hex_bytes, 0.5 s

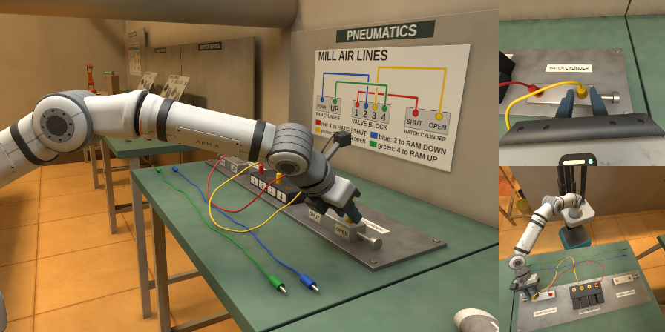R 201 296 690, 59 69 41, 57 1 -82, 29. Camera 362, 0 27 96, 100 -1 0

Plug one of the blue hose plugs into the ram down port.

80D7C1324962783AF8BD8
